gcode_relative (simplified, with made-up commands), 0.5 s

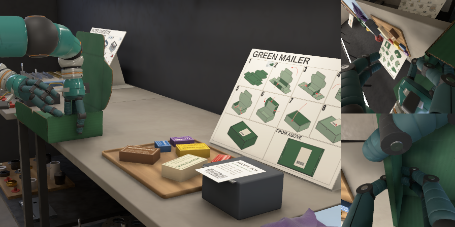R 533 -60 31, -1 -19 -98, 1 98 -19, 4, tips 0 -10 144, 12 11 147, -12 11 146. L 456 -90 116, 57 -73 -37, 39 64 -66, 71, tips 0 46 144, 12 -43 145, -12 -43 146. Base. Camera 47 -1297 385, 53 82 -23, 84 -54 1

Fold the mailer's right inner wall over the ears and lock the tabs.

T1 G91 G1 X-1.3 Y-1.3 Z-5.0 A0.4 B0.1 C0.2 S8.3
T1 M100 (thumb) 0.0 -22.0 10.8
T1 M100 (index) 0.0 19.8 7.9
T1 M100 (middle) 0.0 18.8 7.2
T2 G91 G1 X-39.1 Y72.7 Z30.2 A3.1 B1.0 C-1.8 S59.5
T2 M100 (thumb) 0.0 -32.6 4.3
T2 M100 (index) 0.0 9.2 -2.5
T2 M100 (middle) 0.0 9.4 -2.5
